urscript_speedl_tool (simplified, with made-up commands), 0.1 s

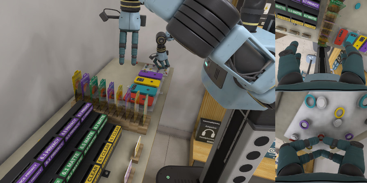R 203 556 1199, 15 98 8, -49 0 87, 6, tips 18 -11 108, 19 11 108, -19 6 108, -19 -6 108. L -15 231 607, 0 100 0, -1 0 100, 112, tips 19 66 131, 19 -66 131, -19 -66 131, -19 66 131. Base. Camera 568, 4 53 85, 100 -7 0

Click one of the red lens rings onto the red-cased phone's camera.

right: speedl(in_tool([-0.008, -0.007, -0.091, 0.00, 0.00, 0.00]), a=5)
right: rq_move(255)
right: set_thumb([0.000, 0.000, 0.000])
right: set_index([0.000, 0.000, 0.000])
right: set_middle([0.000, 0.000, 0.000])
right: set_ring([0.000, 0.010, -0.002])
left: speedl(in_tool([0.000, 0.000, 0.000, 0.00, 0.00, 0.00]), a=5)
left: rq_move(0)
left: set_thumb([0.000, 0.000, 0.000])
left: set_index([0.000, 0.000, 0.000])
left: set_middle([0.000, 0.000, 0.000])
left: set_ring([0.000, 0.000, 0.000])
set_base([0.000, 0.000, 0.00])
